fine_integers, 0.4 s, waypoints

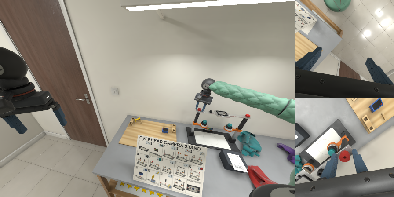R 642 -616 328, 1 3 -100, 82 57 2, 36. L 499 252 538, 0 0 -100, 0 100 0, 110. Base. Camera 147 -29 798, 83 -25 -50, -29 -96 0
64152,-61577,32825,-14539,-27830,-435,3610,49913,25191,53817,6,-31396,-36,11000,0,0,0

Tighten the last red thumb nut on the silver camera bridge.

64192,-61623,32837,-1446,-31501,-422,3610,49920,25198,53819,6,-31405,-18,11000,25,-23,2
